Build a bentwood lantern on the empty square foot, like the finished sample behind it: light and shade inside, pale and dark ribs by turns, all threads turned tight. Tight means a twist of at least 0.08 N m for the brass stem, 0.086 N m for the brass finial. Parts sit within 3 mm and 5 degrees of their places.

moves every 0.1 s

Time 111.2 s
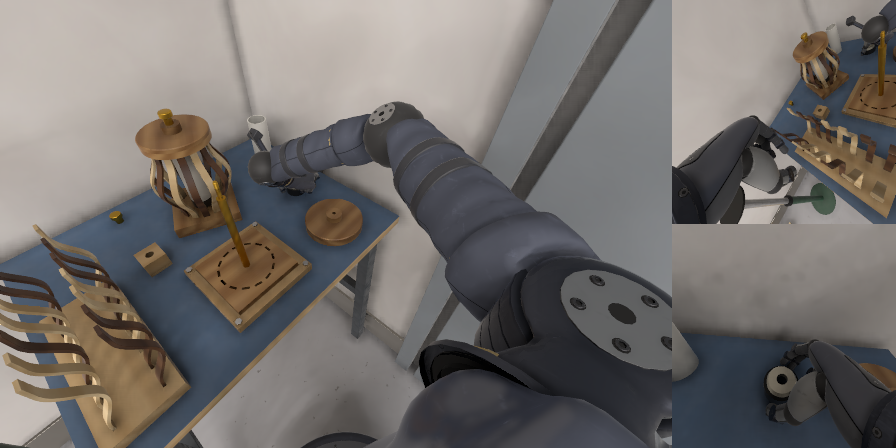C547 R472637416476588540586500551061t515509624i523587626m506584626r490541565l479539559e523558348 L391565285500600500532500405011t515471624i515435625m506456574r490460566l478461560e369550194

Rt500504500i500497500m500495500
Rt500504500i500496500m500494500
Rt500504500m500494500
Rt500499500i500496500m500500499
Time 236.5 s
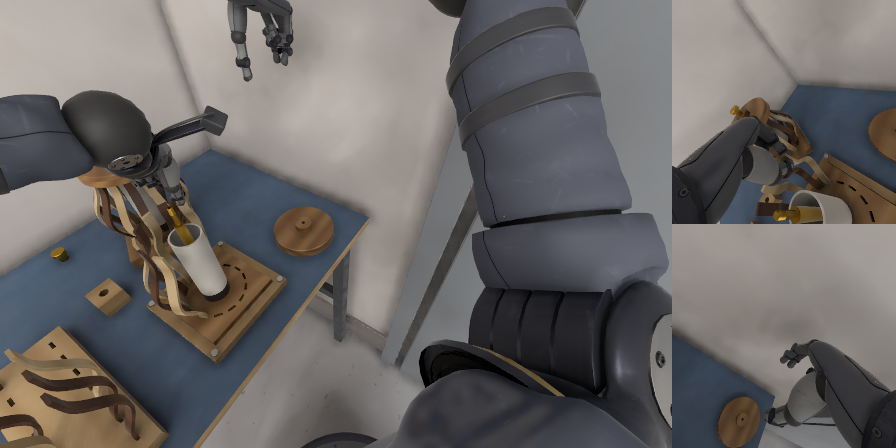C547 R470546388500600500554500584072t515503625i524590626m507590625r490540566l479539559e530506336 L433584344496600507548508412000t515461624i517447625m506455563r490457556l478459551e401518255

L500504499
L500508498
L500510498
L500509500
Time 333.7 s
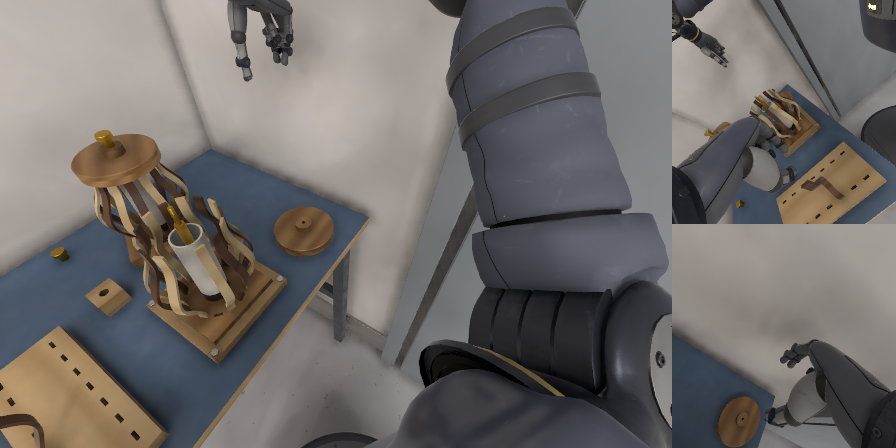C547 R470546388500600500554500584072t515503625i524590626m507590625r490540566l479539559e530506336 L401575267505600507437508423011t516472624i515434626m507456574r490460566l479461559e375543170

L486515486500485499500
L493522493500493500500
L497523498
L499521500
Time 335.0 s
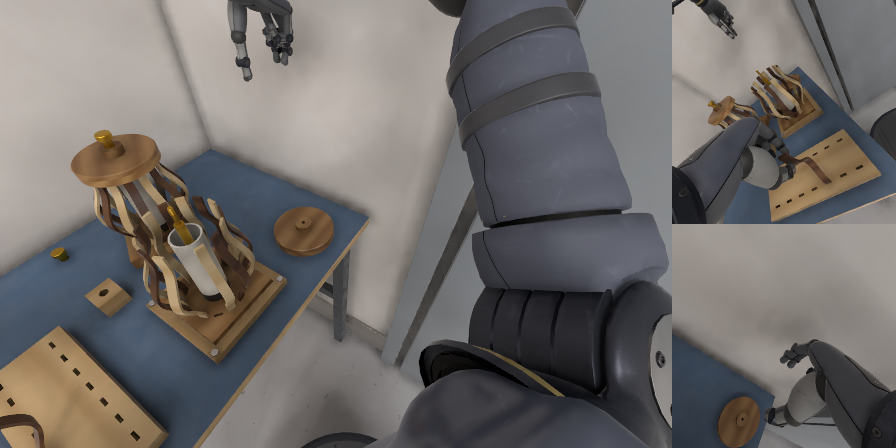C547 R470546388500600500554500584072t515503625i524590626m507590625r490540566l479539559e530506336 L397588263504600508449509414004t515467624i516439626m507456574r490460566l479461559e379549161

Lt500496500i500506500
Lt500496500i500506500
Lt500496500i501506500
Lt500496500
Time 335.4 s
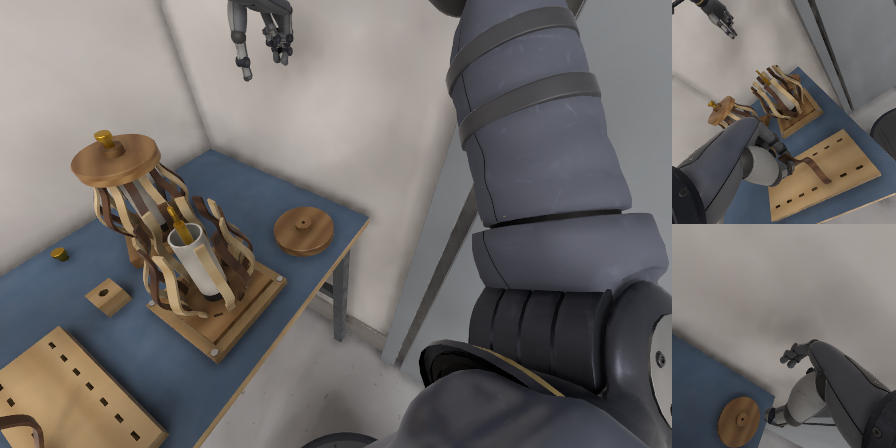C547 R470546388500600500554500584072t515503625i524590626m507590625r490540566l479539559e530506336 L397588263504600508449509414000t515463625i516445626m507456574r490460566l479461559e379549161

Lt501493498i502509497
Lt502478491i504523489m500500498r500500498l500500498
Lt505466481i507534479m500500497r500500497
Lt506462478i508537476m500500497r500500497l501500497
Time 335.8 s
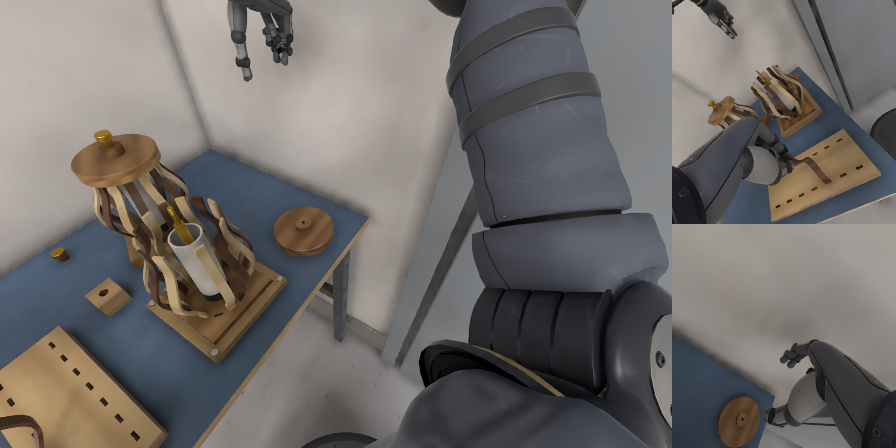C547 R470546388500600500554500584072t515503625i524590626m507590625r490540566l479539559e531506336 L397588263504600508449509414000t515461624i517448625m507456572r490460564l479461558e379549161

Li508537476m500500497r500500497
Lm500500497r500500497l501499498
Lm500500497r500500497l500500498
Lm500500497r500500497l500500498
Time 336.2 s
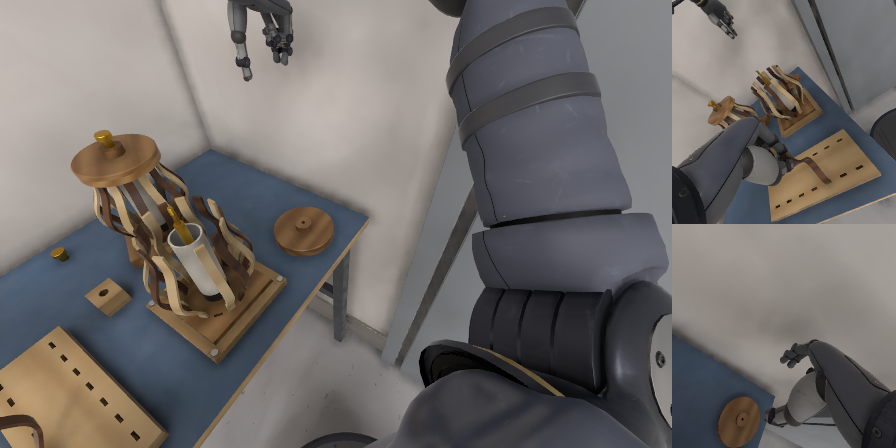C547 R470546388500600500554500584072t515503625i524590626m507590625r490540566l479539559e530506336 L397588263504600508449509414000t515461624i517448625m507456568r490460561l479460555e379549161

L500500500
L500494500t505468484i507533481m500500497r500499497l500499498
L500483500t504472487i506529485m500500497l500499498
L501475500t503475489i505527487m500500497
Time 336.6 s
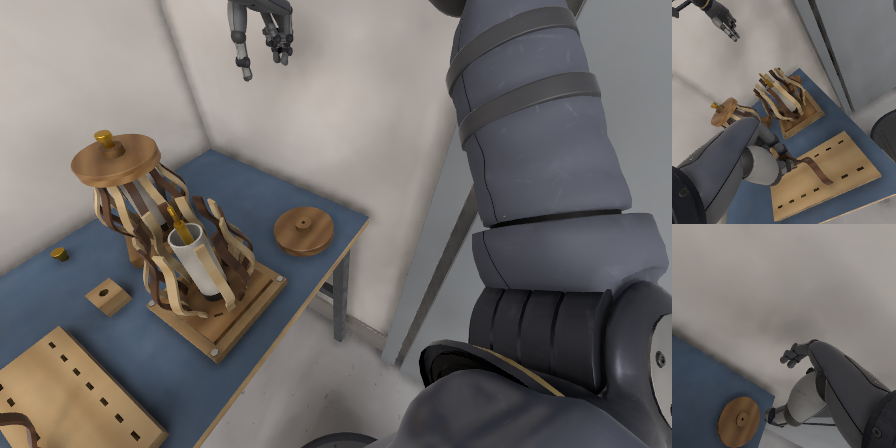C547 R470546388500600500554500584072t515503625i524590626m507590625r490540566l479539559e531506336 L397585263505600508449509414000t515461624i516448626m507456565r490459558l479460552e379548162

L501471501500501500500t504477490i505525488m500499498r500499499l500499499
L506474503499506500500t504478491i504523489l500499499
L512482508499514500500t504479492i504522490r499499499
L518491512500521500500t505480492i504521491r499499499e490486526
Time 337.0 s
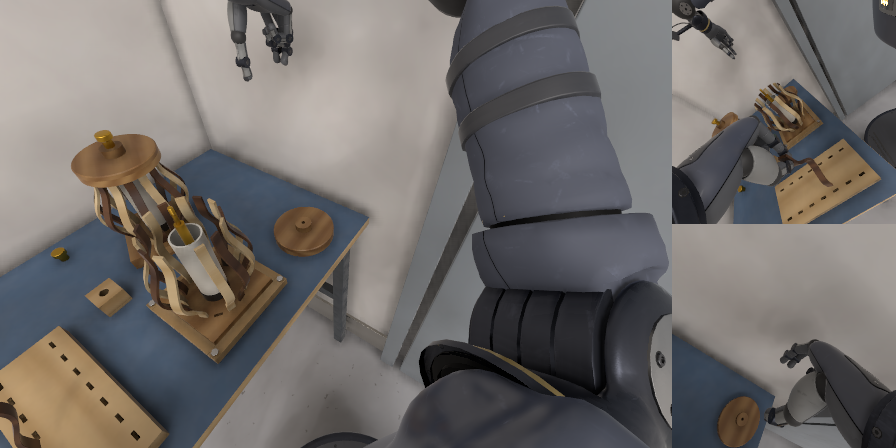C547 R470546388500600500554500584072t515503625i524590626m507590625r490540566l479539559e530506336 L400574265506600507437509422000t514462624i517448626m507455563r490458556l478458551e376545167

L522498514500525500500i503520491
L523501515500526500500t505480492i504519491r500499499
L523502515500526500500t504481492
L523501515500526500500
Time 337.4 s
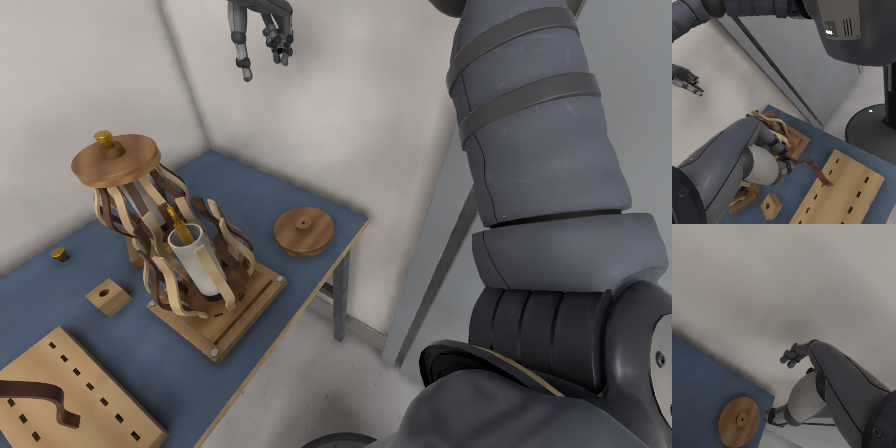C547 R470547388500600500554500584072t515503625i524590626m507590625r490540566l479539559e531506336 L411574271507600504412508453000t514462624i516448625m507455563r490457556l478458551e372540182

L524501515500527499500t504481493
L525501516500527499500i503518492e497492546
L525501517500526500500
L525501517500526500500
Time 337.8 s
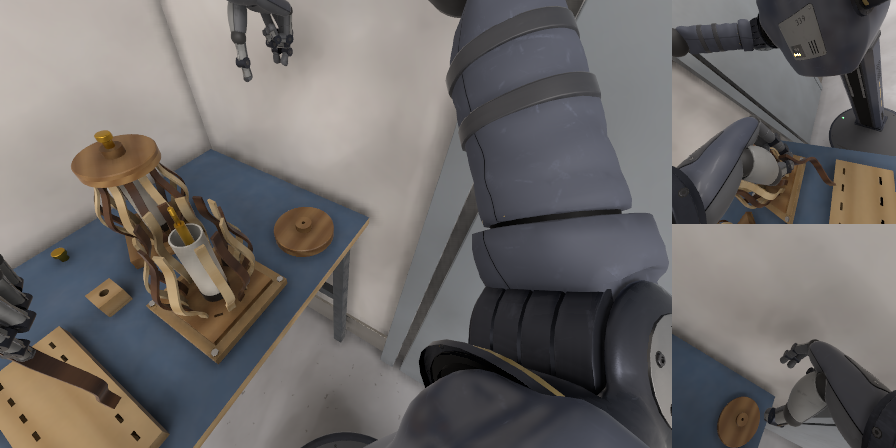C547 R470547388500600500554500584072t515503625i524590626m507590625r490540566l479539559e531506336 L420575277509600501401509486000t514461624i519448626m507455563r490457556l478458551e371537202

L525502517500527500500
L524503517500527500500e509498550
L524504518500526500500e513497550
L524503518500526500500t505482493i500519492e517497550
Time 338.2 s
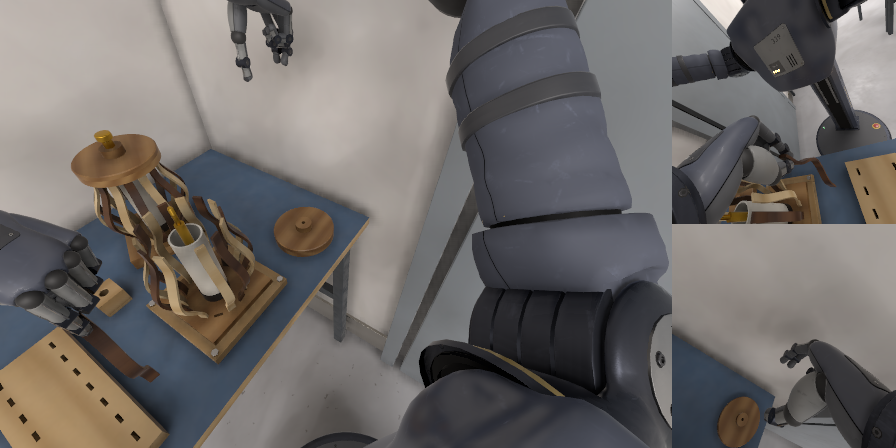C547 R470546388500600500554500584072t515503625i524590626m507590625r490540566l479539559e531506336 L431576285509600497404509527000t514461624i520448626m507455563r490457556l478458551e375536224

L523503518500526500500
L522503518500526500500
L521502518500526500500t506482493i502519492
L520501519500526500500e529499542
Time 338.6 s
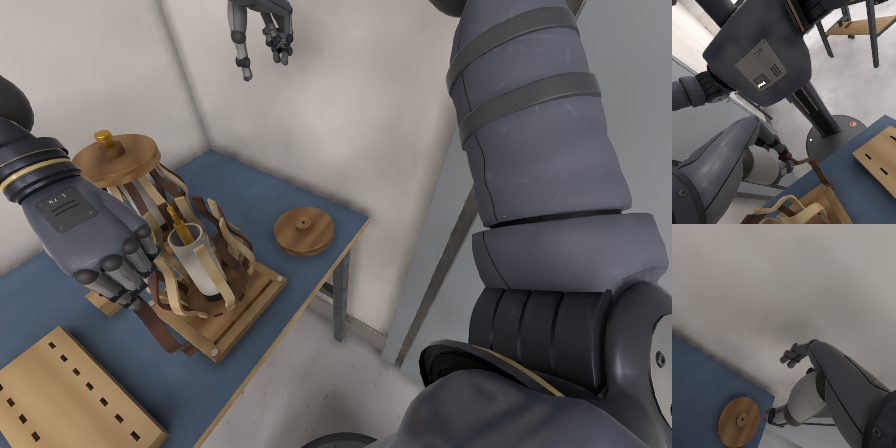C547 R470546388500600500554500584072t515503625i524590626m507590625r490540566l479539559e531506336 L442577294507600494425509566000t514461624i517448626m507455563r490457556l478458551e385537245

L518500519500526500500e532497540
L514501521501524501500
L509503524501520501500
L503504523500513500500
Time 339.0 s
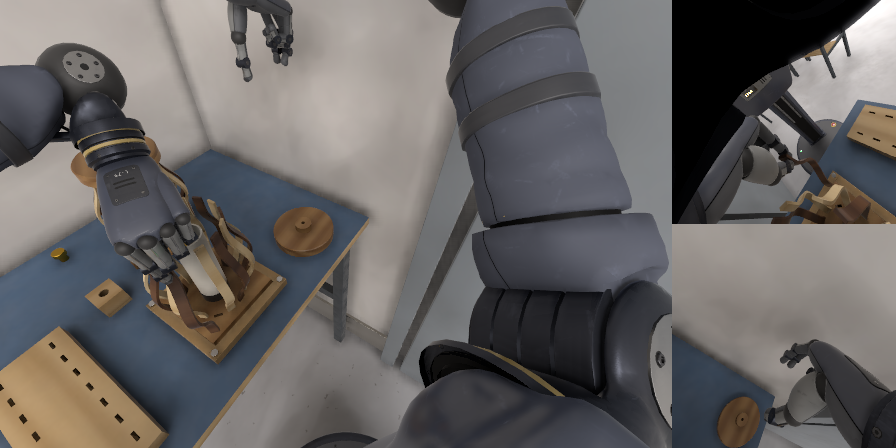C547 R470547388500600500554500584072t515503625i524590626m507590625r490540566l479539559e530506336 L447578303505600492451509587000t515461624i518448626m507455563r490457556l478458551e399538261

L498505520500506500500t507482493e519502516
L495506516e514497511
L495504512e510494506
L497501507e506494503
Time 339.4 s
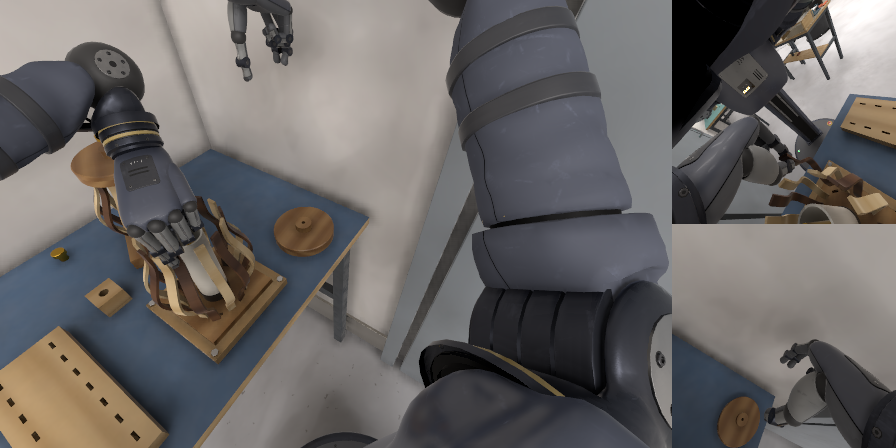C547 R470546388500600500554500584072t515503625i524590626m507590625r490540566l479539559e531506336 L445580310505600492454509588000t516461624i518447626m507455563r490457556l478458551e406537266

L499500503e502498501
hold
hold
hold
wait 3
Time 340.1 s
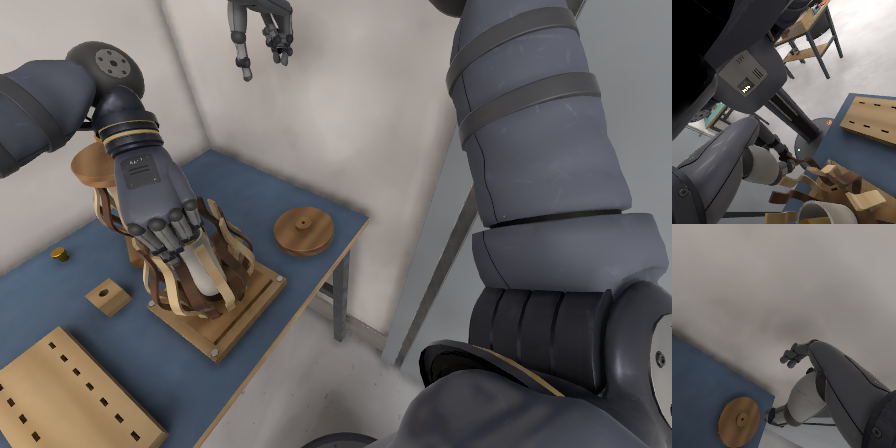C547 R470546388500600500554500584072t515503625i524590626m507590625r490540566l479539559e530506336 L445580310504600492454509588000t516461624i518447626m507455563r490457556l478458551e406537266

L500502502500502500500e505496503
L500504505500504500500e510492505
L500504506500505500500e511492505
L499503505500504500500e508495503
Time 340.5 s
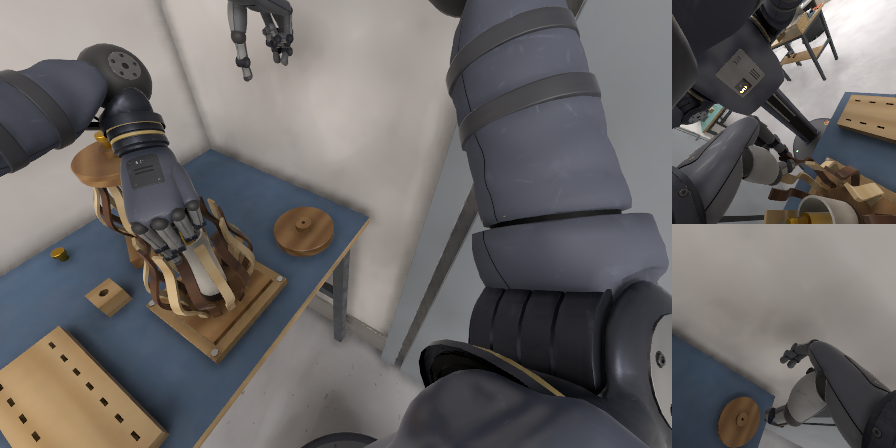C547 R470546388500600500554500584072t515503625i524590626m507590625r490540566l479539559e530506336 L445581312504600492458509590000t516461624i518447626m507455563r490457556l478458551e409534268

L499503502e504497501
L500503500
L500505499
L500506500e498508501
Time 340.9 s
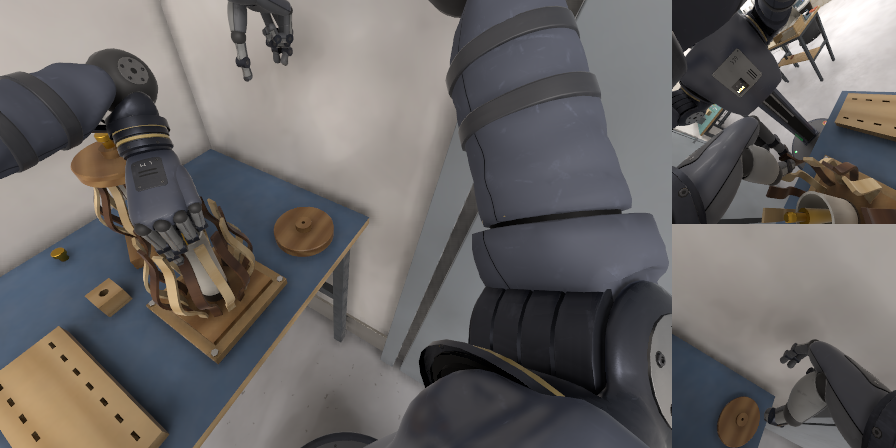C547 R470546388500600500554500584072t515503625i524590626m507590625r490540566l479539559e531506336 L445583313504600492459509591000t516461624i518447626m507455563r490457556l478458551e410534269

hold
hold
hold
hold
L498504501
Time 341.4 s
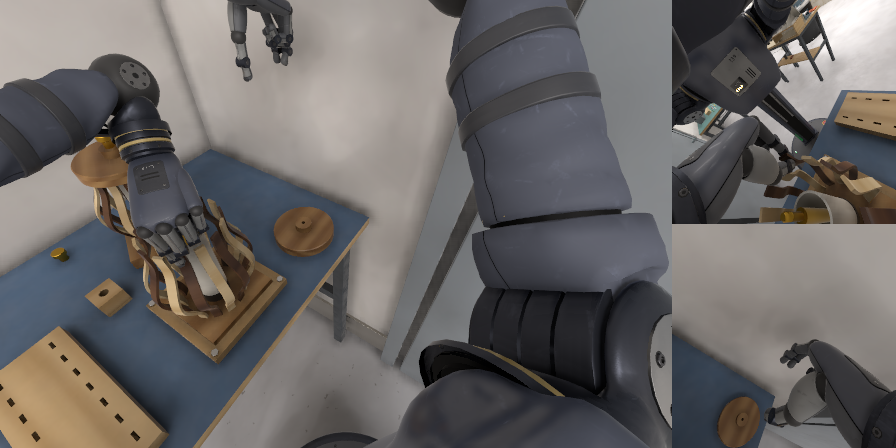C547 R470546388500600500554500584072t515503625i524590626m507590625r490540566l479539559e530506336 L445584313504600492459509591000t516461624i518447626m507455563r490457556l478458551e410536269

L496508503
L497510502
L499510501
L500506500
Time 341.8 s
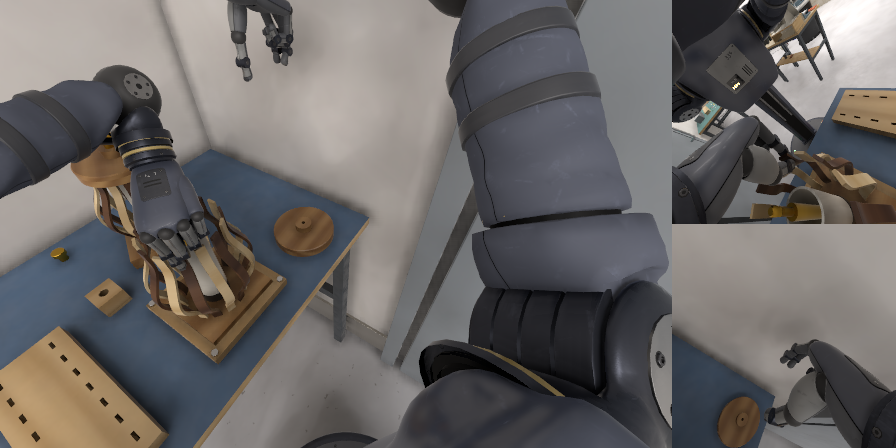C547 R470546388500600500554500584072t515503625i524590626m507590625r490540566l479539559e531506336 L444588314504600492459509591000t516461624i518447626m507455563r490457556l478458551e410538269

L500502500
hold
hold
Rt500503500i500497500m500496500 Lt504486495i502514494
Rt500504500i500496500m500495500 Lt501495498i500505498
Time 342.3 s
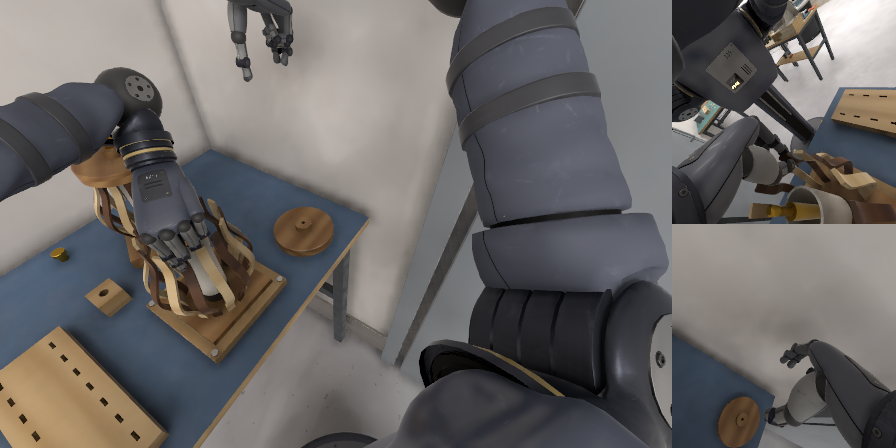C547 R470546388500600500554500584071t515504625i524589626m507589625r490540566l479539559e530506336 L444588314504600492459509591000t517461624i518447626m507455563r490457556l478458551e410538269

Rt500504500i500496500 Lt500501500i499499500
Rt500503500i499499500 L500500500t499502500i499498500
Rt501509500i499496500m500496500r500500498l500501498 L500490500t500503500i500497500
R500502499500501500500t500502500i500499500m500498500r499500500l500501500 L500478499t500504500i500497500e504479497
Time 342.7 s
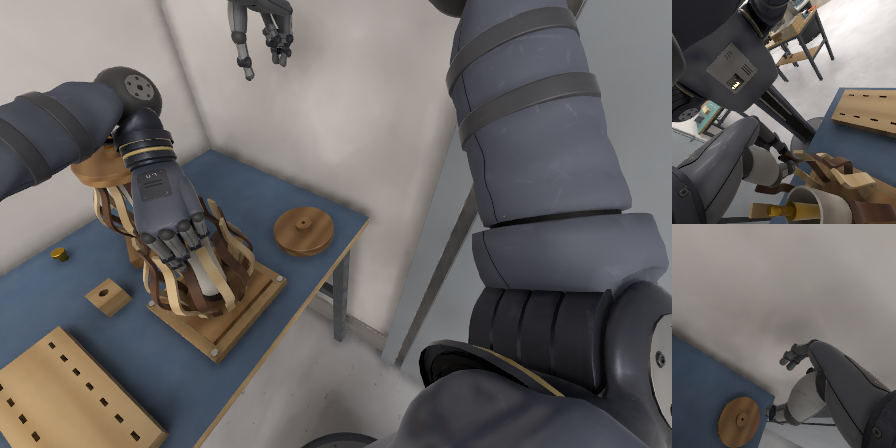C547 R470547388500600500554500584060t515510625i523585626m507585625r490540566l479539559e531506336 L444586314504600492459509591000t516464624i518444626m507455563r490457556l478458551e410538269

R503513496500506501500t500499500m500501500r500500501l500500501 L499472496501499500500t500510500i499489499m500501505r500501504l500502504e503471495
R506528492500512501500r500500501 L498473493501498501500t499507500i498491499m500502507r500501503l500501503e498474490
R508541490499517501500i500501500 L493483483502494500500m500502507r500502506l501502506e482480481
R508548489499520502500 L487494473503490500500m500500503r500501504e466484469
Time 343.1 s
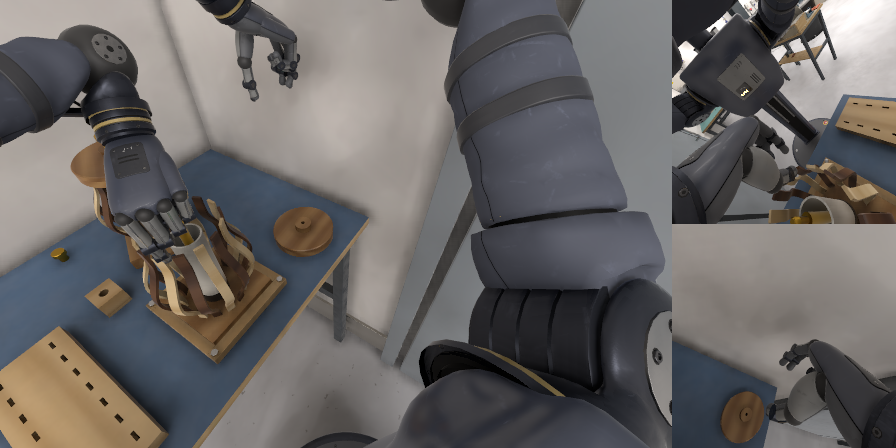C547 R471555386499600500564500577061t515509625i524585626m507585625r490540566l479539560e530510338 L443577312503600493457507590010t516472624i516436625m507457569r490458559l478460554e407527264

R508551487500522502500 L480501463504487501500m500500502l501501504e457488458
R508551486500523501500 L477503457504486501500m500500502r500500502e456490450
R509551487500522500500 L475504455503486501500r500500502l500500502e459494447
R509550487499522500500 L475504456502486501500m499500502r500500502e464497446
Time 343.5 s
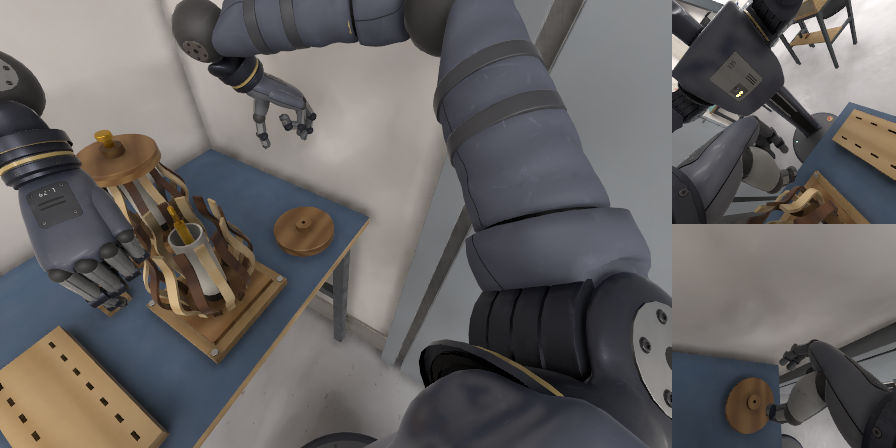C547 R475577381497600501586502552062t515509625i524585626m507585625r490540566l479539560e530518342 L434577296502600500441501580011t515472624i516434625m507457572r490459563l479461559e389522244

R509551488499522499500 L475506457501486501500r500500502e470500446
R509550489499522498500 L474507458500486501500m500499502e475503446
R507546489499520499500 L474507459499486500500e479506448
R506542490499517499500 L476506460498487500500m500499501e483507450
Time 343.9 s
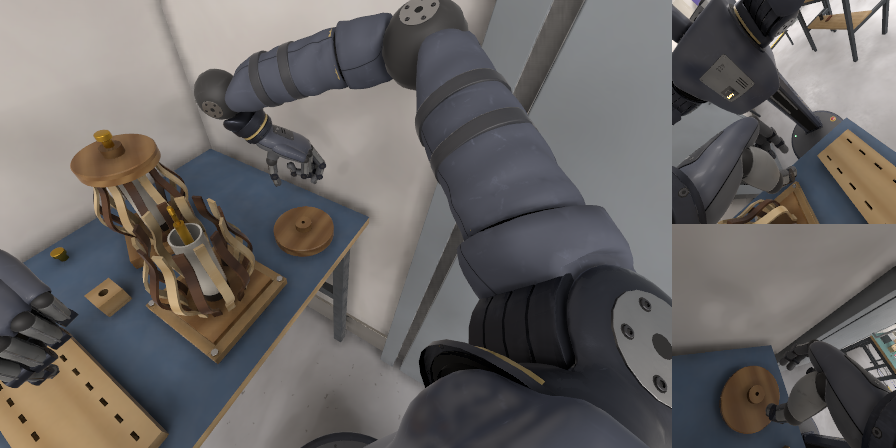C547 R479602375499600500598501518062t515509625i524585626m507585625r490540566l479539560e526529346 L421580275501600502423499564012t515472624i516434625m506457574r490459566l479461560e378523220

R505537494499512499500 L480505467498489500500e489507458
R503533497500507500500 L486503476498492500500e494505469
R501528499 L493501487e497503484
R500523500500500500500
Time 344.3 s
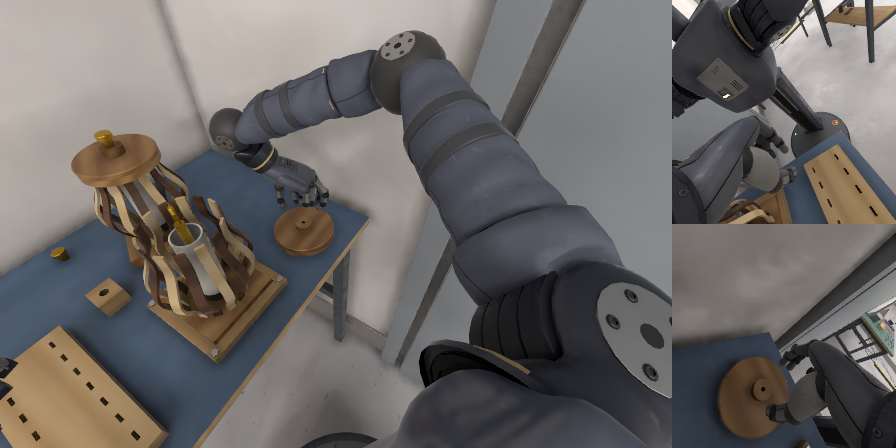C547 R481615373500600500600500505062t515509625i524585626m507585625r490540566l479539560e523537347 L415581264500600500416500554012t515472624i516434625m506456574r490459566l479461560e374525207

R500517501 L500500500
R500512501
R500506500
hold
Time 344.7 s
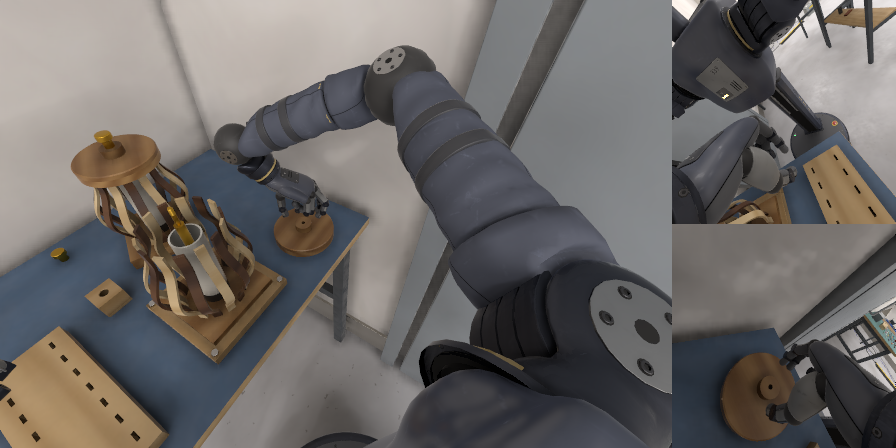C547 R480623373500600500600500506062t515509625i524585626m507585625r490540566l479539560e522540347 L415582264500600500416500554012t515472624i516434625m506456574r490459566l479461560e374525207

hold
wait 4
R501500499
hold
R501500500
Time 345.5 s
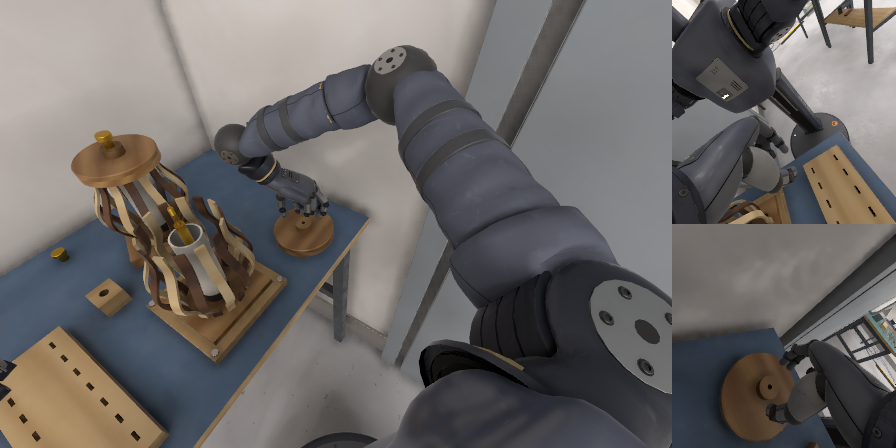C547 R481622373500600500600500506062t515509625i524585626m507585625r490540566l479539560e522540347 L415582264500600500416500554012t515472624i516434625m506456574r490459566l479461560e374525207

hold
hold
R500509501
R501517501
R501520500
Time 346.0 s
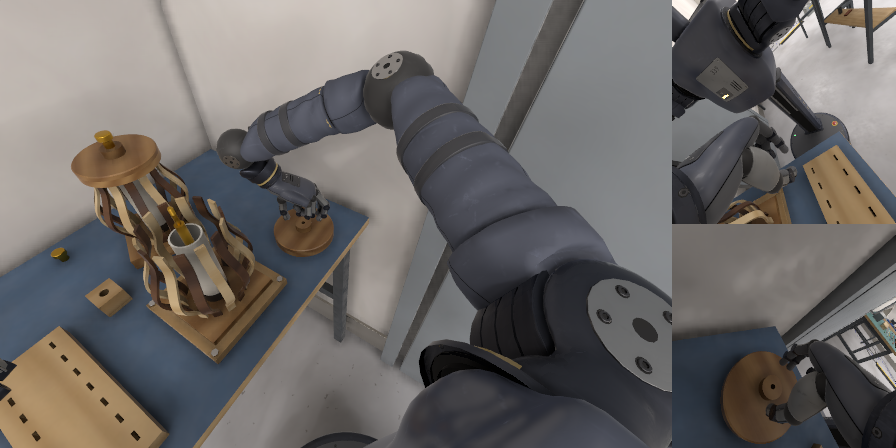C547 R481626373500600500600500506062t515509625i524585626m507585625r490540566l479539560e521542348 L415582264500600500416500554012t515472624i516434625m506456574r490459566l479461560e374525207

R500517501
R501513500
R500508500
R500504500
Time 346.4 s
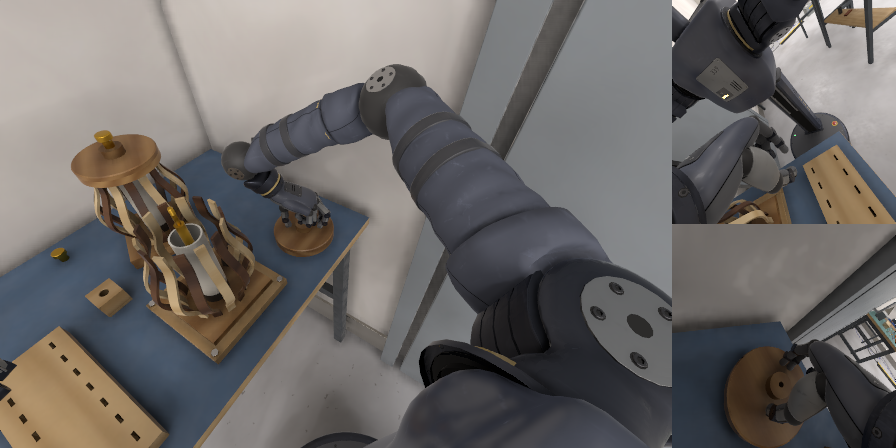C547 R481632373500600500600500506062t515509625i524585626m507585625r490540566l479539560e520546348 L415582264500600500416500554012t515472624i516434625m506456574r490459566l479461560e374525207

hold
hold
Rt500504500i500496500m500496500
Rm500495500
Rt500504500i500496500m500495500
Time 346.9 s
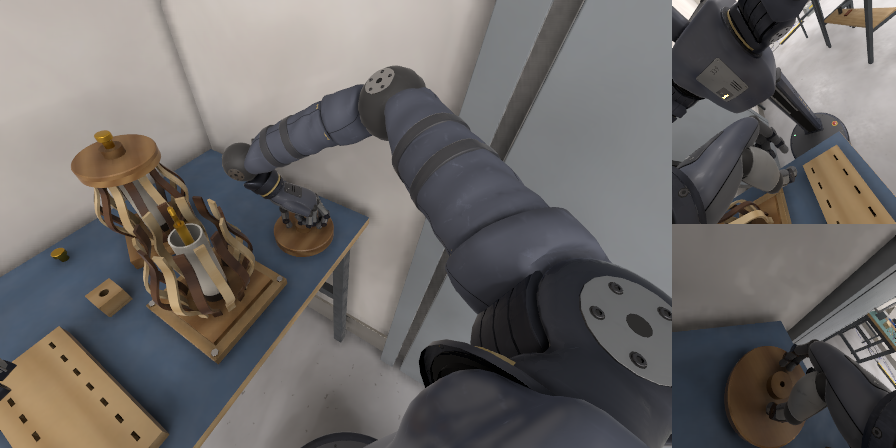C547 R481632373500600500600500506058t515510625i524583626m507583625r490540566l479539560e520546348 L415582264500600500416500554012t515472624i516434625m506456574r490459566l479461560e374525207

Rt500504500i500495500m500495500
Rt500504500i500495500m500495500
Rt500504500i500495500m500495500
Rt500504500i500495500m500495500
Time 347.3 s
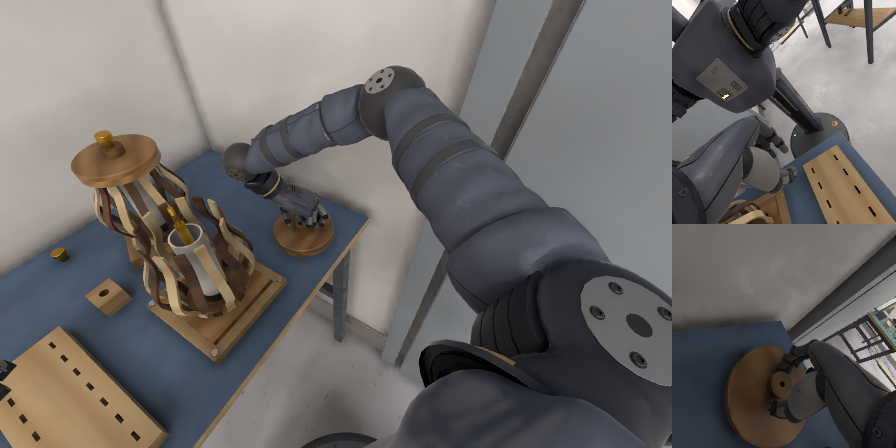C547 R481632373500600500600500506047t515515625i524577626m507577625r490540566l479539560e520546348 L415582264500600500416500554012t515472624i516434625m506456574r490459566l479461560e374525207

Rt500504500i500494500m500495500
Rt500504500i500494500m500495500
Rt500505500i500494500m500495500
Rt500499500i500494500m500495500
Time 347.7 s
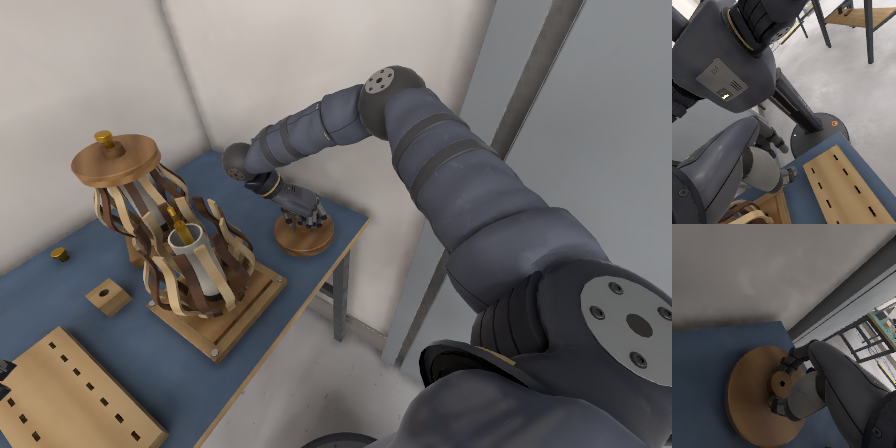C547 R481632373500600500600500506036t515519625i524570626m507570626r490540566l479539560e520546348 L415582264500600500416500554012t515472624i516434625m506456574r490459566l479461560e374525207

Rt500503499i500498499m500498499
Rt500511498i499496499m500497499r500500498l500501498
Rt501519496i499495498m499495498r500500497l501500497
Rt501520496i499492498m499493497r500500497l501500497
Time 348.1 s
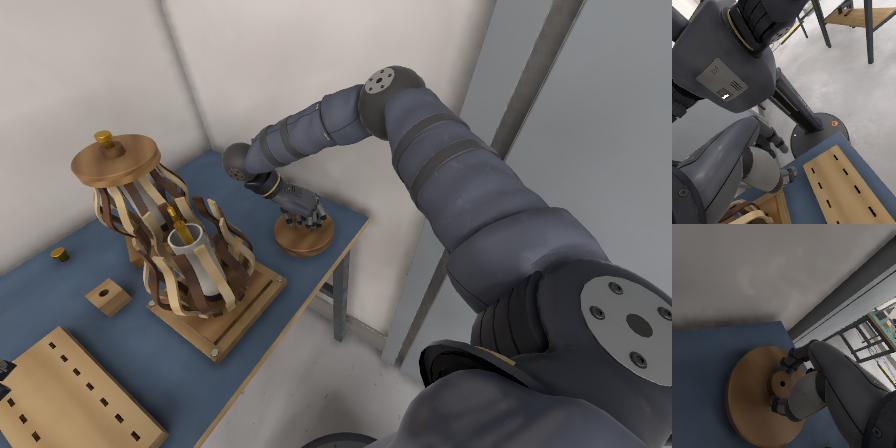C547 R481632373500600500600500506034t515520624i524569625m506569625r490540565l479539558e520546348 L415582264500600500416501554012t515472624i516434625m506456574r490459566l479461560e374525207

Ri499491498m500491497r500500497l501501497
Rm500491497r500500497l501501497
Rt501512498i499493499m500494499r500500497
Rr500500497l500500498
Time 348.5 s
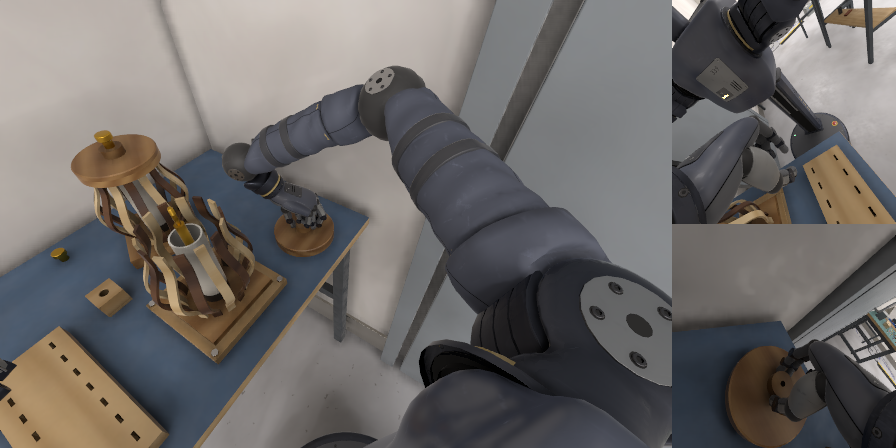C547 R481632373500600500600500506033t515521624i524569626m506569625r490540560l479540554e520546348 L415582264500600500416500554012t515472624i516434625m506456574r490459566l479461560e374525207

R500498499m500494498l500500498
R500489499r500501497l500500498
R500478500
R499468498500498500500t501515497i499493498m500493498l500501499
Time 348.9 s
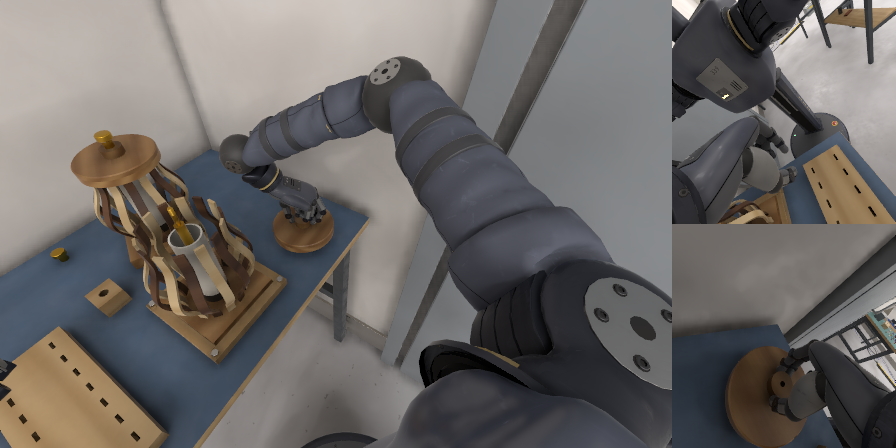C547 R481626373500600500600500506033t515521624i524568626m506569625r490541557l479540552e521543348 L415582264500600500416501554012t515472624i516434625m506456574r490459566l479461560e374525207

R498462494500495500500t501514497r500501499
R495459489500490500500t501516497l500501499
R493458485500486500500t502518496i499492498m499492497r499501499l500501499
R492458483500485500500t502519496i499491498r499501499
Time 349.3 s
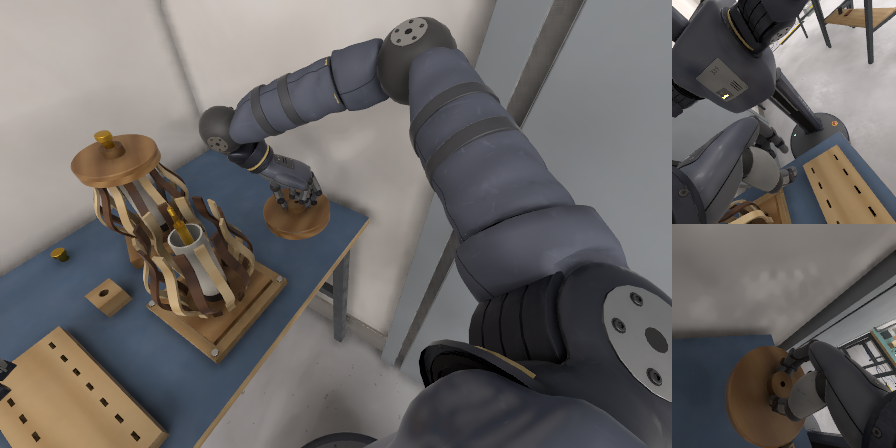C547 R478608368499600500597500523033t515521624i524568625m506569625r490542556l478542551e525533347 L415582264500600500416501554012t515472624i516434625m506456574r490459566l479461560e374525207

R492457482500485500500
R492457482500485499500r500501499e503472491
R491458483499485499500e502473490
R490459482499485500500e503476490
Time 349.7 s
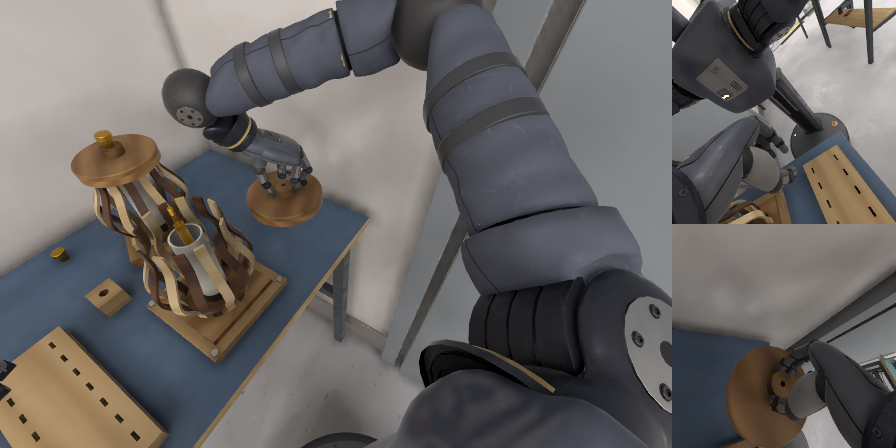C547 R475592361500600500591500542033t515521624i524568626m506569625r490543556l478542551e527521343 L415582264500600500416501554012t515472624i516434625m506456574r490459566l479461560e374525207

R489459481500485500500e502476489
R488459480500485500500e498469483
R487461478500486500500e497469482
R485463476500486500500e495471480
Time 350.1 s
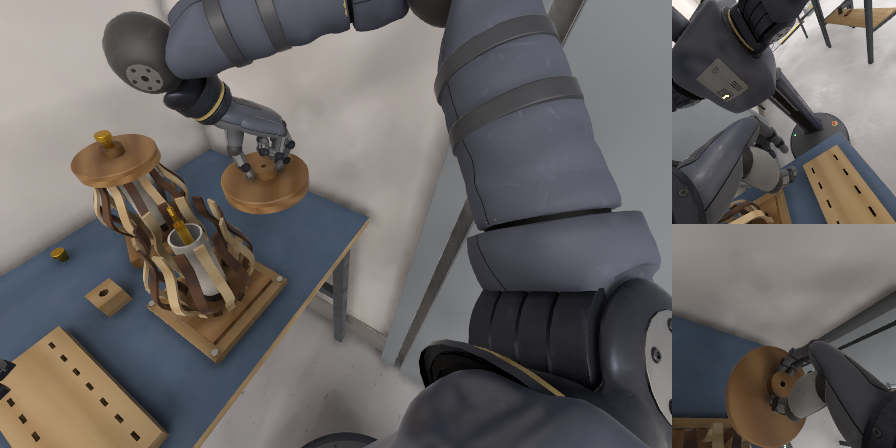C547 R469573351500600500578500563033t515521624i524568626m506569625r490543556l478542551e527509337 L415581264500600500416501554012t515472624i516434625m506456574r490459566l479461560e374525207

R483466476500487500500e493472478
R484469477500489500500e492478480
R485472479500491500500e492480481
R486479481499493500500e491481480
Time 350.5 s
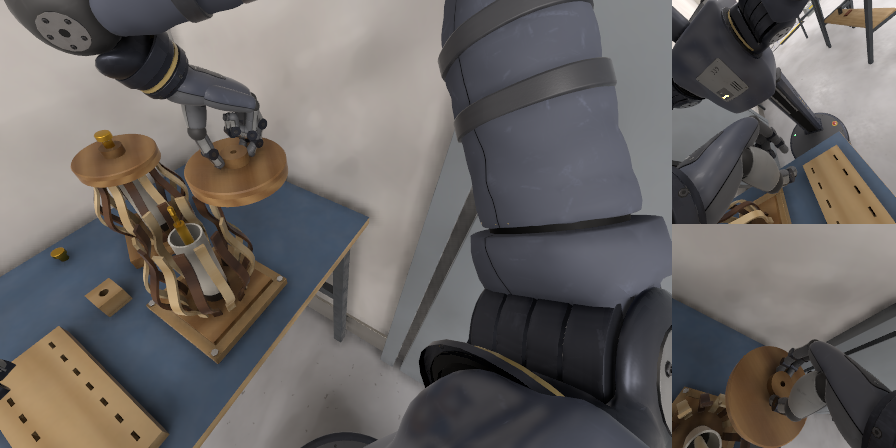C547 R462560342500600500567500575033t515521624i524568626m506569625r490543556l478542551e524498328 L415581264500600500416501554012t515472624i516434625m506456574r490459566l479461560e374525207

R487487483499494500500e491487484
R491500488500496500500
R495510494
R499513499
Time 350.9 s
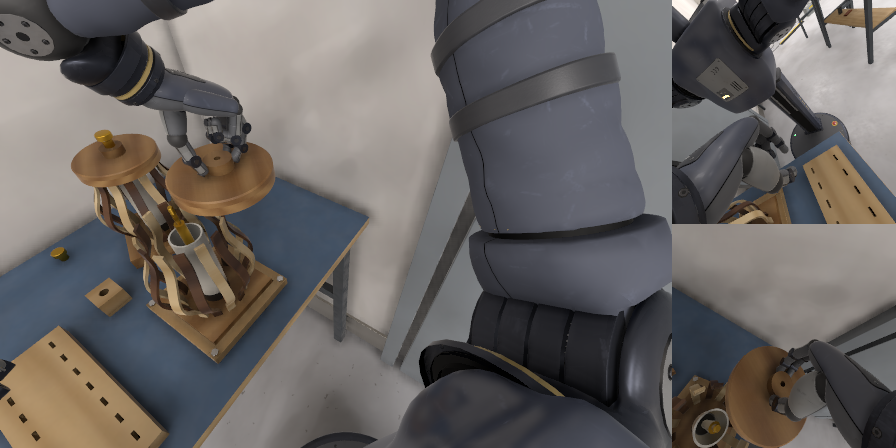C547 R459561337500600500563500578033t515521624i524568626m506569625r490543556l478542551e520495324 L415581264500600500416501554012t515472624i516434625m506456574r490459566l479461560e374525207

R500511501
hold
R501501499
hold
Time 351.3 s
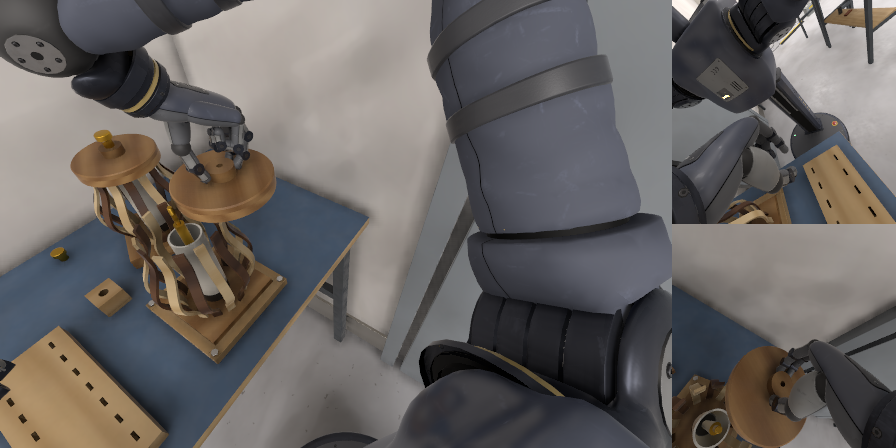C547 R459563337500600500563500578033t515521624i524568626m506569625r490543556l478542551e520496325 L415581264500600500416500554012t515472624i516434625m506456574r490459566l479461560e374525207

hold
R500499500
hold
R500499500500499500500
hold
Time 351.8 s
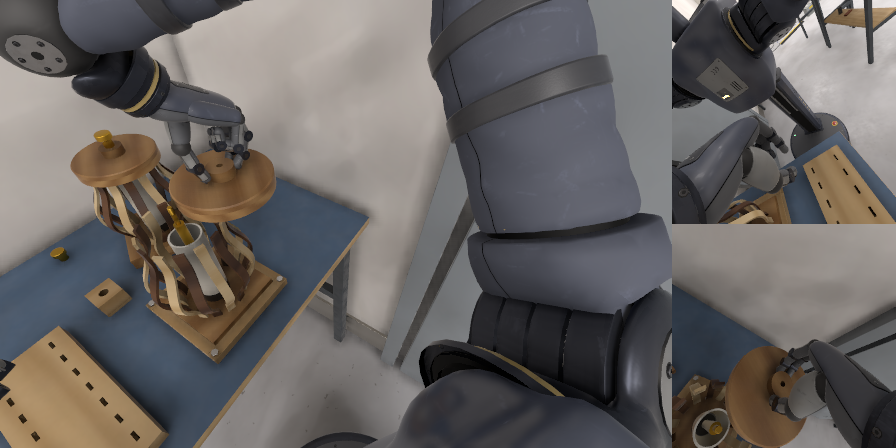C547 R459563338500600500562500578033t515521624i524568626m506569625r490543556l478542551e520496325 L415581264500600500416501554012t515472624i516434625m506456574r490459566l479461560e374525207

hold
R490500495
R480500491
R475500489
